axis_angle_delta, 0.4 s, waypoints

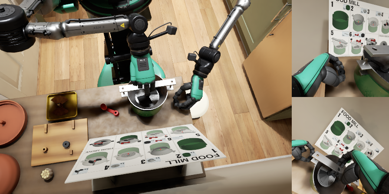R 456 25 164, 3 0 -100, 100 -7 3, 19, tips 15 29 124, 24 63 126, 6 63 125, -10 42 56, -22 42 51. L 498 142 32, 3 -70 -72, -100 -4 -1, 17, tips 15 -32 124, 23 -63 125, 5 -64 124, -10 -43 56, -22 -42 51. Base. Camera 736 -51 800, -35 9 -93, 24 97 0

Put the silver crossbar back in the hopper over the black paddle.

right position: 0.1 -0.1 -0.9; rotation: 0.62 -0.58 -0.52 0.9; gripper: 0.4; thumb: 0.2 1.8 -0.6; index: -0.2 -0.9 -0.3; middle: -0.1 -0.9 -0.4; ring: 0.0 0.0 0.0; little: 0.0 0.0 0.0
left position: 0.0 0.0 0.0; gripper: 0.2; thumb: 0.0 -1.6 -0.5; index: 0.0 0.5 -0.1; middle: 0.0 1.1 -0.4; ring: 0.0 0.0 0.0; little: 0.0 0.0 0.0
base: 0.0 0.0 0.0
